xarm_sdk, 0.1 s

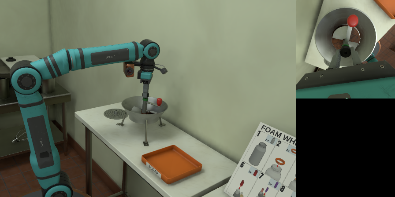R 502 43 209, 0 0 -100, -43 -90 0, 31. Camera 67 -1233 725, 31 88 -37, 95 -30 7
arm.set_servo_cartesian([502.4, 43.3, 208.8, -179.8, -0.2, -25.5])
arm.set_gripper_position(238)

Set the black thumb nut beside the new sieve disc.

arm.set_servo_cartesian([502.5, 43.2, 212.8, -179.7, 0.0, -25.6])
arm.set_gripper_position(102)
